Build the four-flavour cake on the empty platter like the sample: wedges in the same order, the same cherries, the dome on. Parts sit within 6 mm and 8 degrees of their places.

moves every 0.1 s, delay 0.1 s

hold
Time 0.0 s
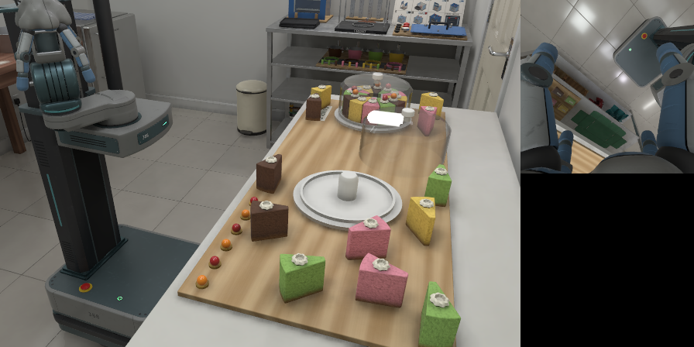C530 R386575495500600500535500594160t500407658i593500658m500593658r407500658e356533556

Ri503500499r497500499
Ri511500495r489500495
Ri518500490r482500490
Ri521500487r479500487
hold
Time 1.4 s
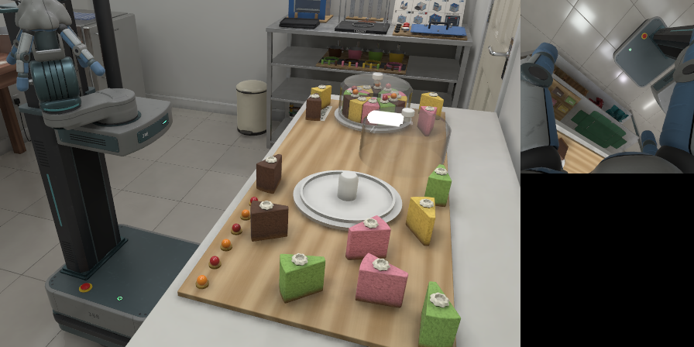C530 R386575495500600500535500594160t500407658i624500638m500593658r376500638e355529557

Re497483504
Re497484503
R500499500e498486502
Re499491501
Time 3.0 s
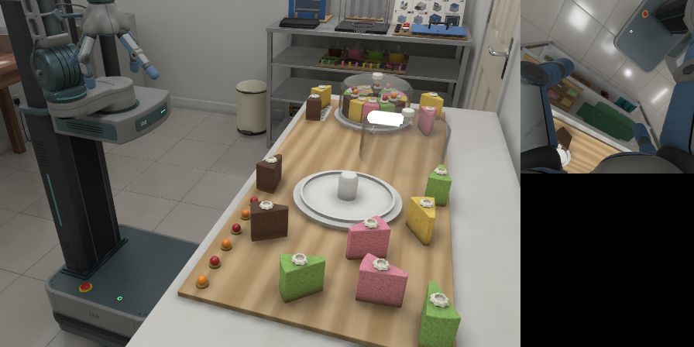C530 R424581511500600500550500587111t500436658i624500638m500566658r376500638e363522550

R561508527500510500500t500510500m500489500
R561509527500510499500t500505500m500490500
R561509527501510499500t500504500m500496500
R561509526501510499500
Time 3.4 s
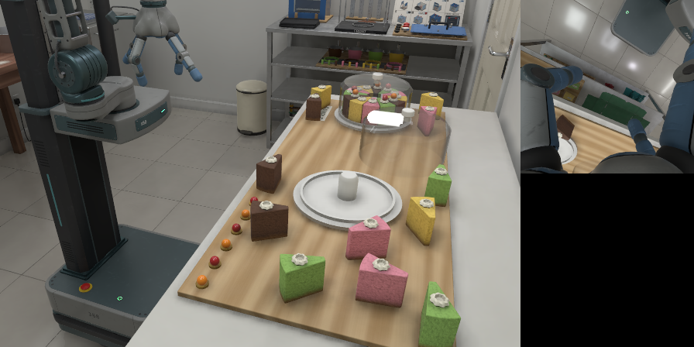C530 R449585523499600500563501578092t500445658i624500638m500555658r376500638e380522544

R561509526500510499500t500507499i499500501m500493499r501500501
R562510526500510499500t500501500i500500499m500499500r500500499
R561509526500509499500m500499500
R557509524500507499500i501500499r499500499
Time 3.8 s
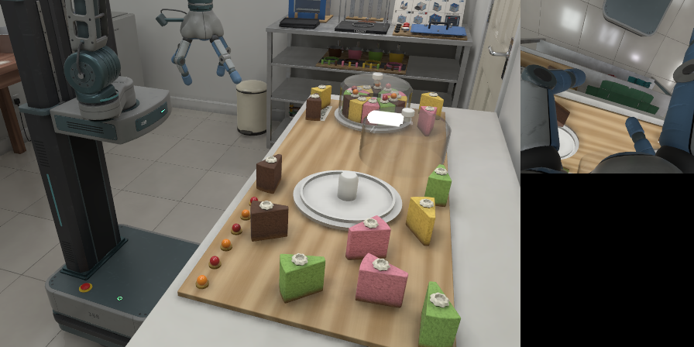C530 R474589534499600500573501568086t500448658i623500638m500553658r377500638e403523543

R552508522500506499500
R543507518500504499500
R532505513e529510502
R517502507e515507500
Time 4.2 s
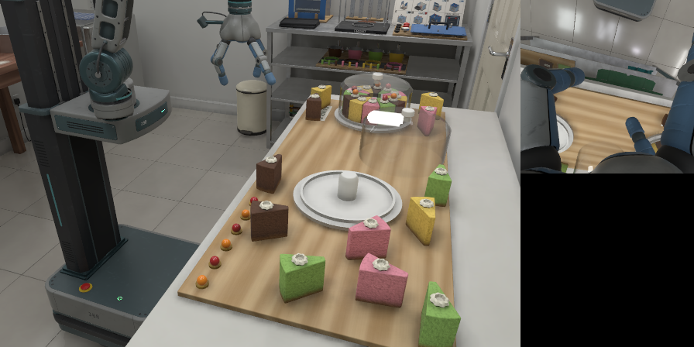C530 R491592542499600500577501564087t500447658i624500638m500553658r376500638e421526545

R505501502e504502500
hold
hold
hold
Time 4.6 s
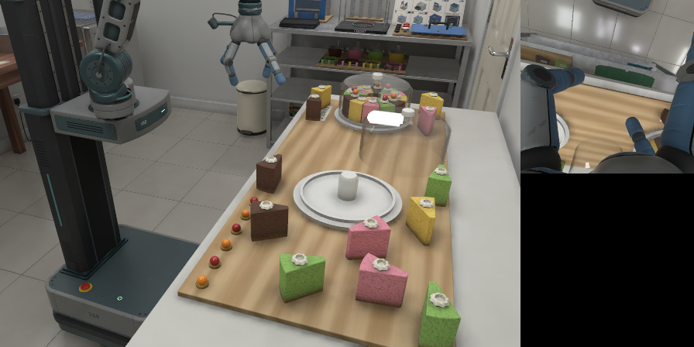C530 R494593543500600500577500564088t500447658i624500638m500553658r376500638e422526545

hold
B500500501
B500500511
B500500528
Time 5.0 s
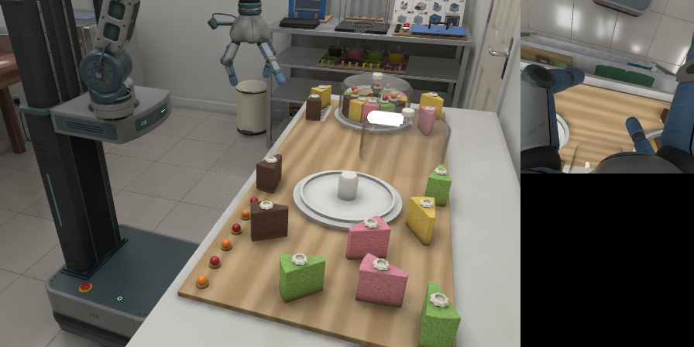C530 R495592544500600500576500564088t500447658i624500638m500553658r376500638e422526545

B500500543
R501499502 B500500546
B500500535
B501500516
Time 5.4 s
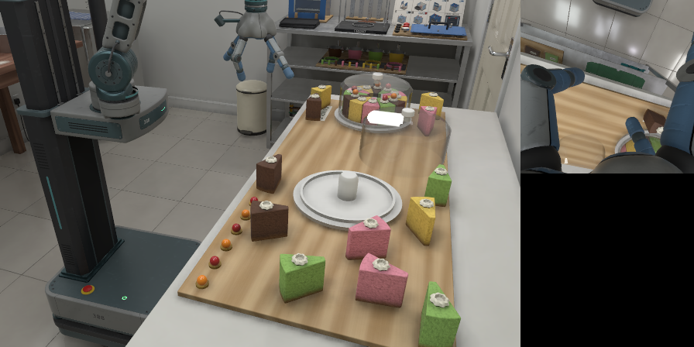C530 R499592560500600500568500573088t500447658i624500638m500553658r376500638e428526552

R499500498 B506500500
B516500494
B527500493
B538500492
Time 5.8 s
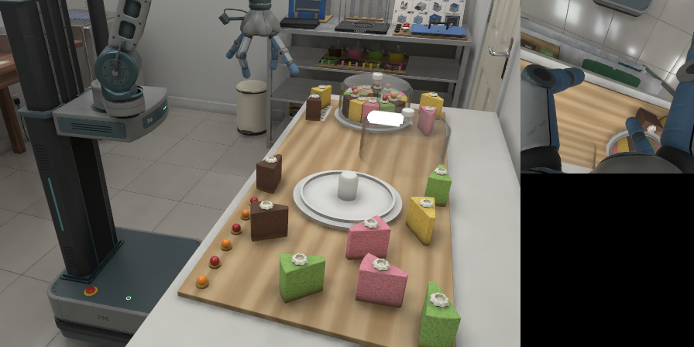C530 R505592558500600500568500573088t500447658i624500638m500553658r376500638e434526551

B547499490
B555499489
B560499490
B564499491
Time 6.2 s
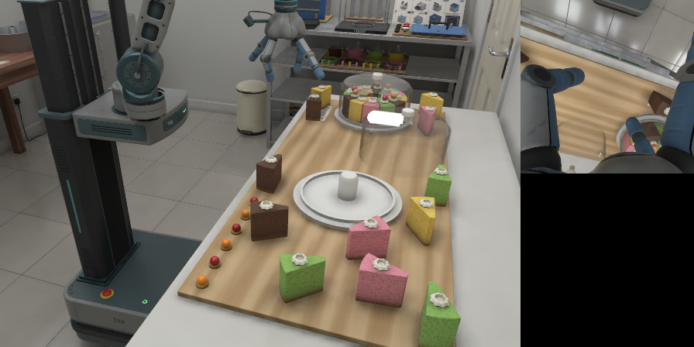C530 R527592548500600500571500571088t500447658i624500638m500553658r376500638e455526543

B565499489
B565499489
B562499490
R500500500 B558500491
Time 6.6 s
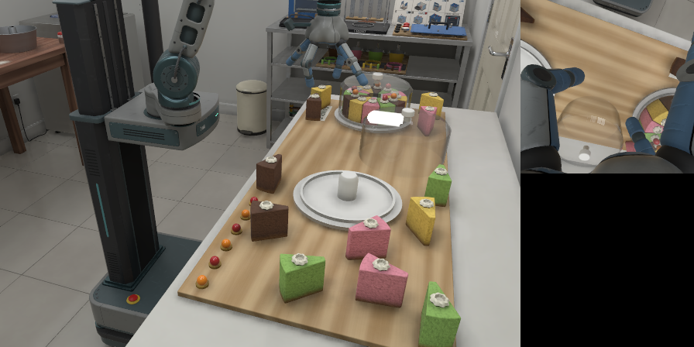C530 R553592536500600500573500568088t500447658i624500638m500553658r376500638e480526533

B551500492
B543500492
B533500492
B522500495
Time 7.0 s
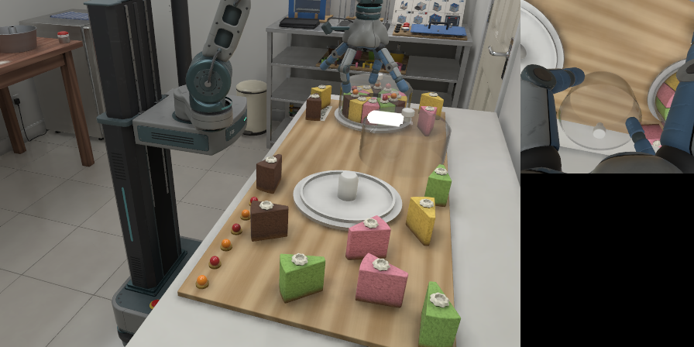C530 R570592527500600500574500567088t500447658i624500638m500553658r376500638e498526526

B511500498
hold
hold
hold
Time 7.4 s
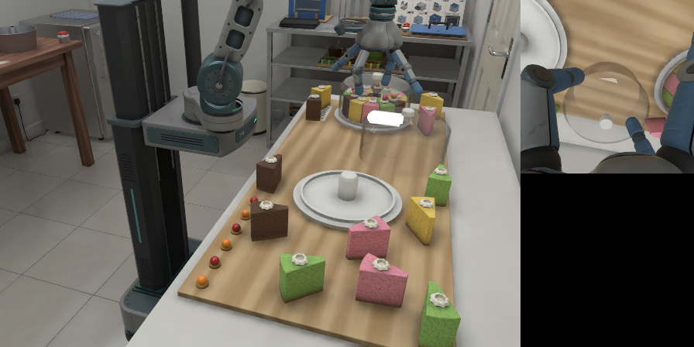C530 R572592526500600500575500567088t500447658i624500638m500553658r376500638e500526525

hold
hold
hold
R492503495500504500500
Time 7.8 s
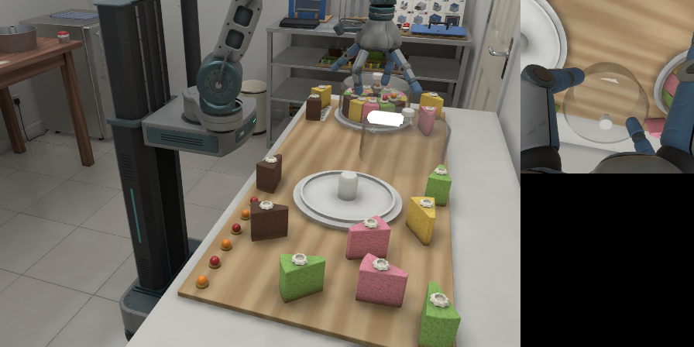C530 R572592526500600500575500567088t500447658i624500638m500553658r376500638e500526525

R484506490500509500500
R475507485500518500500
R471509482500526500500
R470510481500533500500
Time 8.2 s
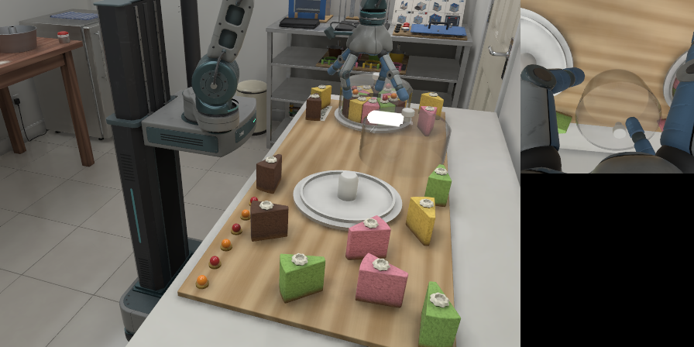C530 R562596519500600500591500542088t500447658i624500638m500553658r376500638e492525523

R470510481500537500500
R471510482500538500500
R472509484500539500500
R474508485500539500500
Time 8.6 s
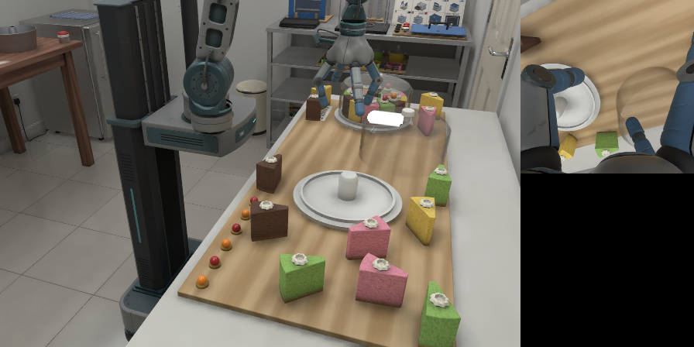C530 R550600512500600499599500487088t500447658i624500638m500553658r376500638e481523521

R475508484500539500500
R476509484500539500500
R475509485500539500500
R476508486500539500500
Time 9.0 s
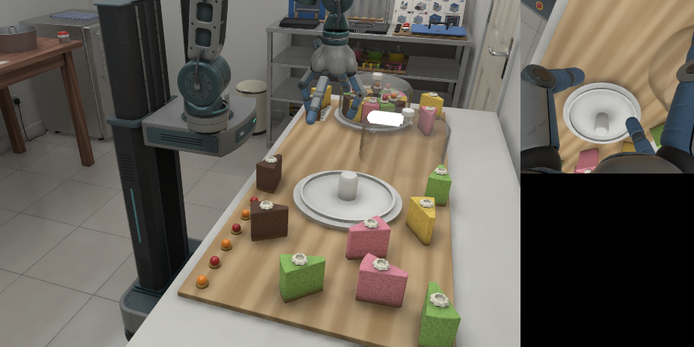C530 R541603506500600499581499441088t500447658i624500638m500553658r376500638e472522521

R476508486501539500500
R476508485500539500500
R475509484500539500500
R475509485500539500500e483500499
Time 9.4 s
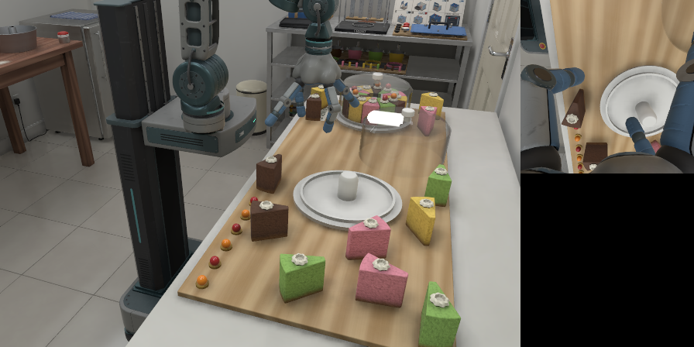C530 R531607500500600500537500407088t500447658i624500638m500553658r376500638e465522522

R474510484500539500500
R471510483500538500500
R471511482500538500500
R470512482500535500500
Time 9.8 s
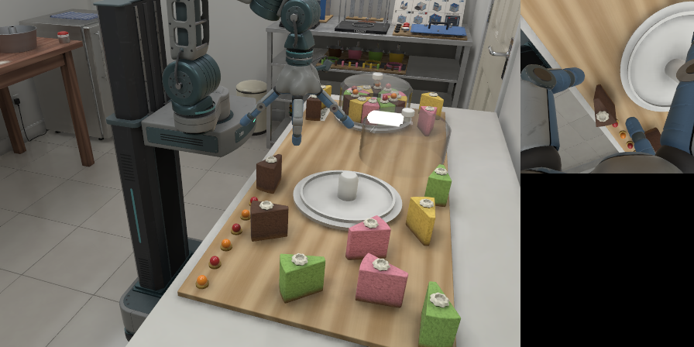C530 R518612492500600500475500403088t500447658i624500638m500553658r376500638e458522522

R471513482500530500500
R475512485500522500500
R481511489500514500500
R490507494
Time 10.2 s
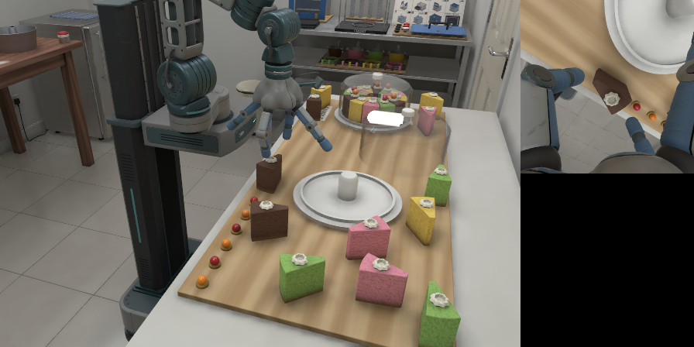C530 R509617486500600500449500414088t500447658i624500638m500553658r376500638e454522523

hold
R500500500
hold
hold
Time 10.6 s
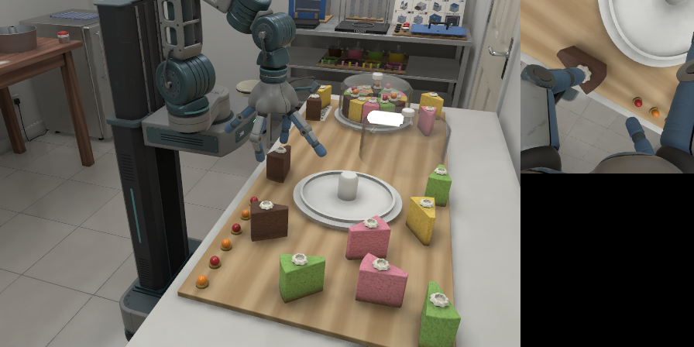C530 R508617486500600500449500414088t500447658i624500638m500553658r376500638e454522523

R501492501
R502485502
R503487507
R506495512
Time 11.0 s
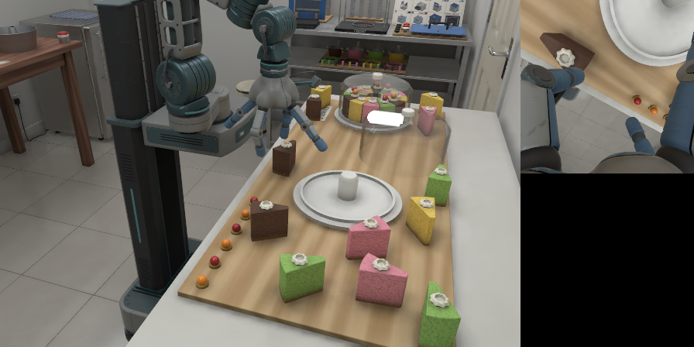C530 R509613487500600500449500414088t500447658i624500638m500553658r376500638e452522524

R511502520
R514506525
R512510523
R508512516
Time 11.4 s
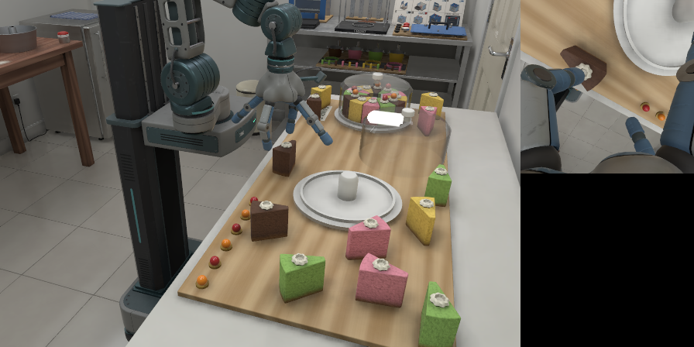C530 R514615496500600500449500414088t500447658i624500638m500553658r376500638e453522524

R504508508
hold
R500500500
hold
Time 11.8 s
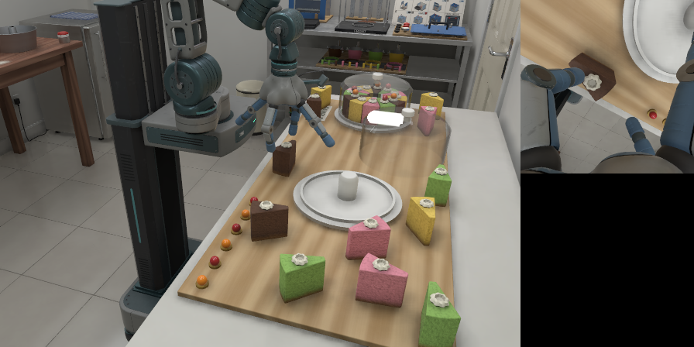C530 R514617498500600500449500414088t500447658i624500638m500553658r376500638e454522524

hold
R500492500
R501485501
R502487504
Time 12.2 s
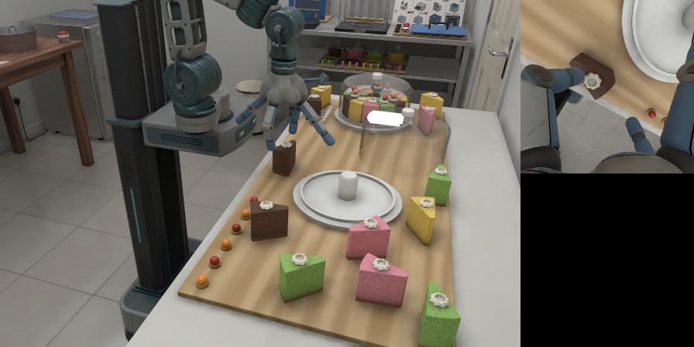C530 R515613499500600500449500414088t500447658i624500638m500553658r376500638e453522525

R504494507
R507501512
R508506516
R507510516500501500500
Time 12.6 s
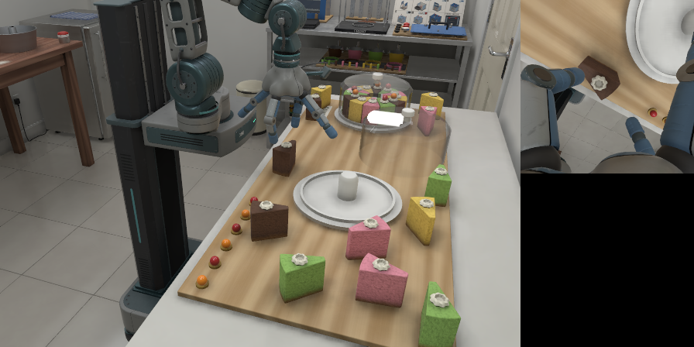C530 R517614503500600500449500414088t500447658i624500638m500553658r376500638e453522525

R505512511
R503509506
hold
hold
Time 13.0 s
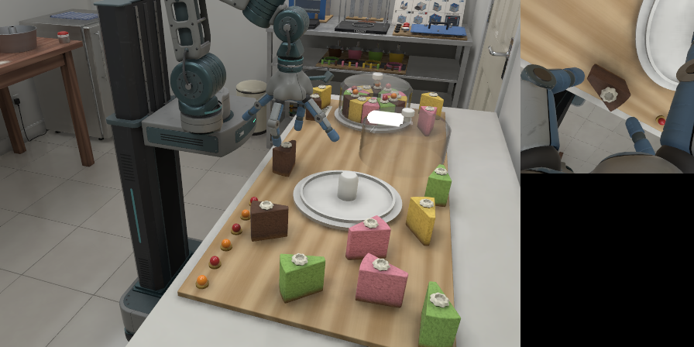C530 R518617506500600500448500415088t500447658i624500638m500553658r376500638e455522524

hold
hold
R500510500
R500520500
R500523500
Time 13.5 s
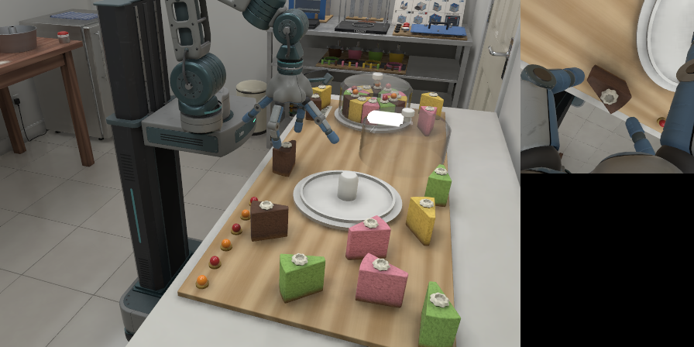C530 R518622506500600500448500415088t500447658i624500638m500553658r376500638e457522524

R500520500e511499493
R500512500
R499505500
hold
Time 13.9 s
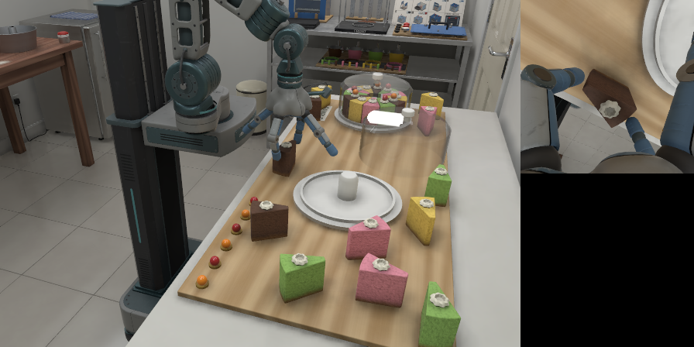C530 R518627506500600500448500415088t500447658i624500638m500553658r376500638e461522522

Rt500505500m500495500
hold
Rt500505500m500495500
Rt500505500m500495500
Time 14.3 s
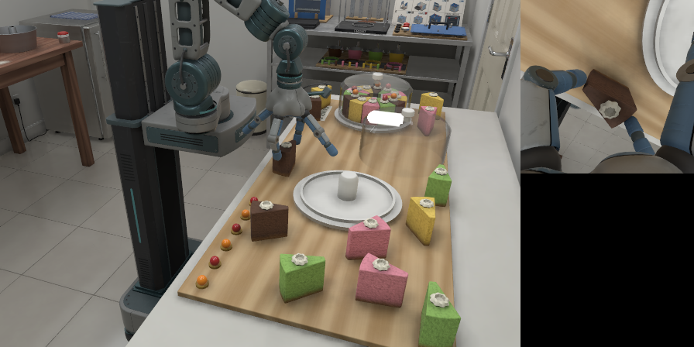C530 R518627506500600500448500415079t500451658i624500638m500549658r376500638e460522522

Rt500505500m500494500
Rt500506500m500494500
Rt500501499m500498499
Rt500502499i497500503m500496499r503500503
Ri495500505r505500505
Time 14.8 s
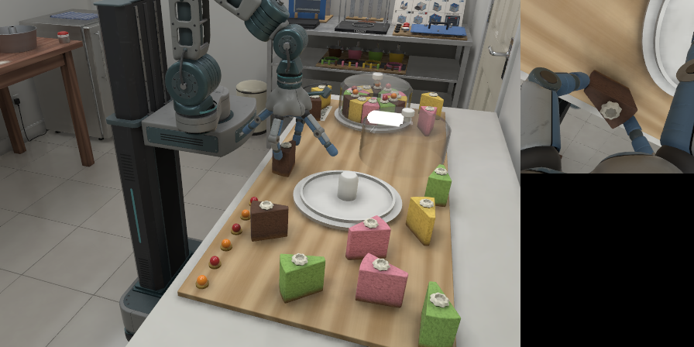C530 R518627506500600500448500415073t500455657i624500638m500546658r376500638e460522522

Rt500503500m500495499
hold
hold
R501489499500499500500
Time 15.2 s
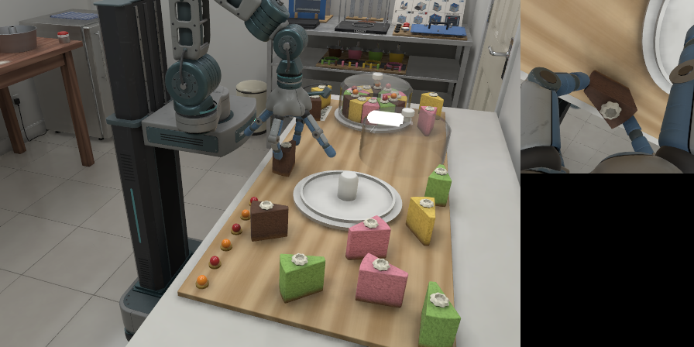C530 R518627506500600500448500415071t500455658i619500642m500546657r381500642e460522522

R503478497500498500500
R507467493500493500500
R512463486500486501500
R522463475500478501500
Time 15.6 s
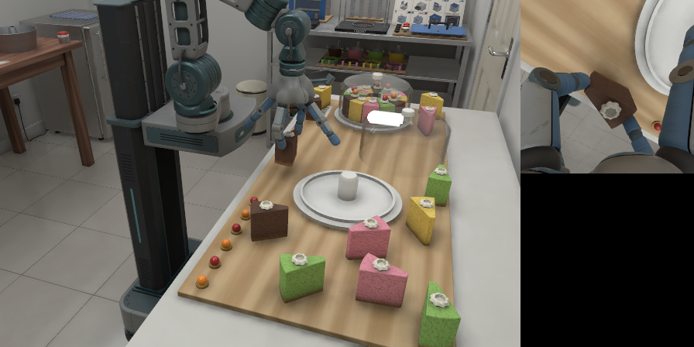C530 R521615503500600500457500409070t500456658i619500642m500545657r381500642e458522523

R530468466500473500500
R537475458500468500500
R540481455500464500500
R541489453499462501500
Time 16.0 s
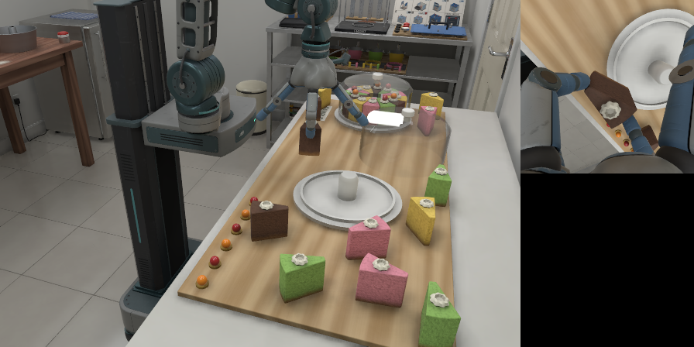C530 R537603485500600501507501400070t500456658i619500642m500545657r381500642e472522517

R542495452499462500500
R542498452499465500500
R541498453499468500500e546523470
R538499458499474500500e543525473
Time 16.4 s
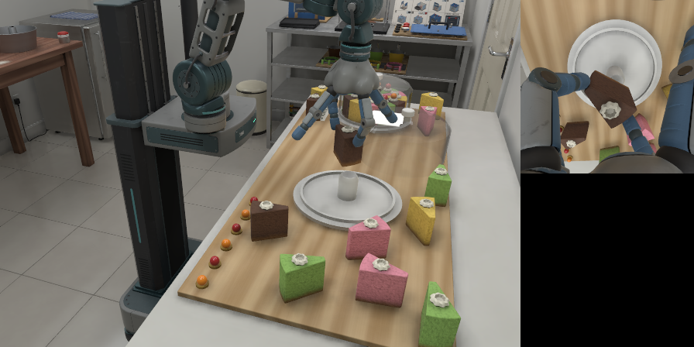C530 R554601466499600501553501415070t500456658i619500642m500545657r381500642e492529506

R532500463499480499500t500503499
R526502471499487499500
R519505479499493499500
R510504489
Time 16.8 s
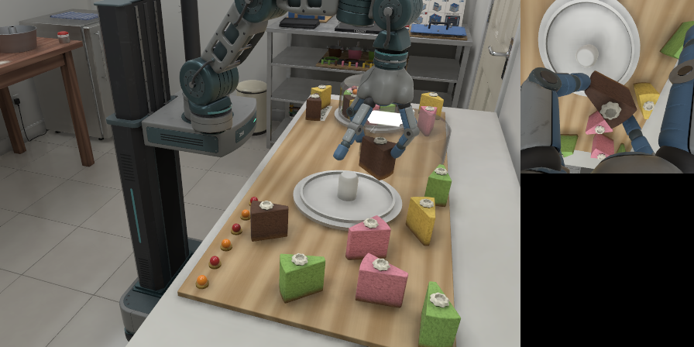C530 R564602455500600500566500425069t500457657i619500642m500545657r381500642e505538498

R504502496
hold
hold
R499510502
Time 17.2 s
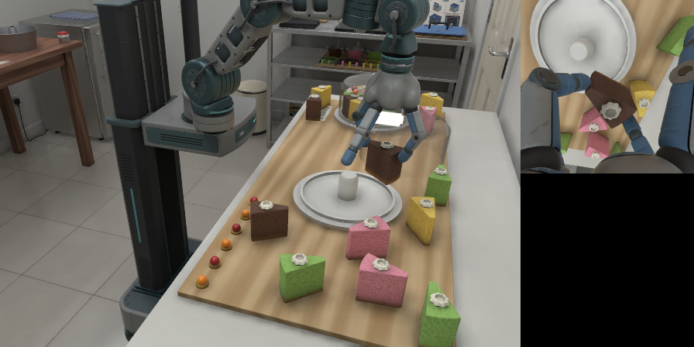C530 R564603454500600500566500425068t500457657i619500642m500545657r381500642e506539497

R498520503
R497526503500500501500
R497526503
R497526504501500501500
